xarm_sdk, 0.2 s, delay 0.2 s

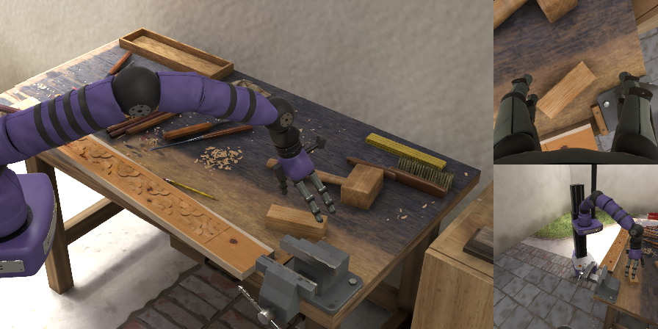R 765 68 95, 31 0 -95, 42 -90 13, 126, tips 18 -74 147, 18 74 147, -18 74 147, -18 -74 147. Camera 484 -1341 1204, 8 81 -58, 100 -9 1
arm.set_servo_cartesian([764.5, 67.8, 95.2, 172.0, -16.4, 27.3])
arm.set_gripper_position(850)
arm.move_thumb(18.4, -74.1, 146.8)
arm.move_index(18.4, 74.2, 146.9)
arm.move_middle(-18.4, 74.2, 146.9)
arm.move_ring(-18.4, -74.4, 146.8)

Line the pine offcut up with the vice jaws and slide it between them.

arm.set_servo_cartesian([755.4, 71.6, 95.3, 173.7, -9.2, 41.9])
arm.move_thumb(18.4, -73.6, 146.6)
arm.move_index(18.4, 74.1, 147.0)
arm.move_middle(-18.4, 74.1, 147.0)
arm.move_ring(-18.4, -74.3, 146.9)
